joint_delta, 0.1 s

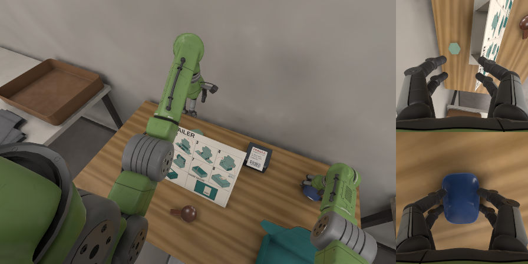R joints 23 15 35 23 19 -71 112, 566 -401 805, 19 -8 -98, -42 -91 0, 57, tips 19 -37 146, 18 35 146, -18 40 147, -18 -45 147. L joints 1 7 81 31 58 -143 49, 592 198 1151, 14 -2 -99, -98 13 -14, 59, tips 19 37 147, 18 -37 146, -18 -37 146, -18 37 147. Torso joints 835. Base. Camera 102 24 1673, 57 19 -80, 31 -95 0

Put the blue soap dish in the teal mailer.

R499503497497499498501505t500497500i500503500m500501499r500499499 L500501500498501499500501t500500500i500499500m500500500r500501500 B500500500
